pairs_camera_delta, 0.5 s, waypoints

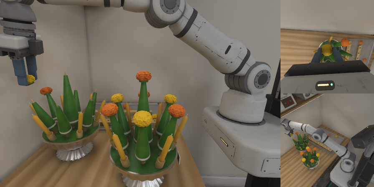R -332 -45 420, -16 90 41, -10 -42 90, 38. Base. Camera 1156, 0 -96 -26

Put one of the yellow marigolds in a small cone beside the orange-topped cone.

position x=-4 y=+28 z=-6 rotation rx=+0.8 ry=+1.9 rz=+0.2 grip=-4 | base forward=+0 left=+0 turn_left=+0.0
